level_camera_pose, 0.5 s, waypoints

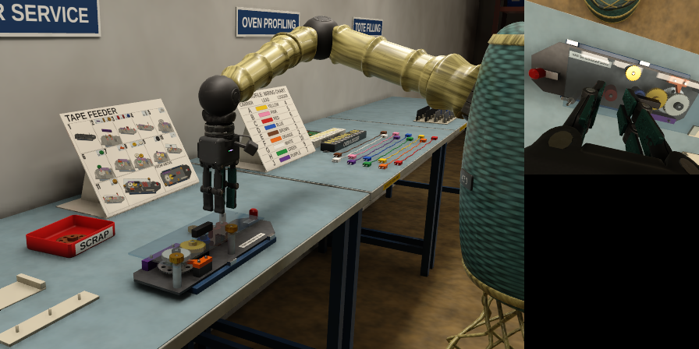R -86 365 1150, 1 100 -1, -52 0 -86, 32. Base. Camera 488, 0 25 97, 100 -2 0
R479591538501600499448500414032 B500500500

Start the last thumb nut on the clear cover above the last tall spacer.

R468593556500600500528500404032
